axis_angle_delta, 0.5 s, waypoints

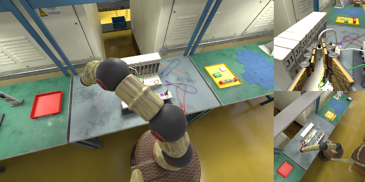R 620 131 273, 32 -91 -27, -94 -34 3, 12. Base. Camera 44 180 921, 50 -12 -86, -23 -97 0

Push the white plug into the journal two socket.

position: -0.7 0.8 -13.4; rotation: -0.63 -0.32 -0.71 6.0; gripper: 0.7
base: 0.0 0.0 0.0
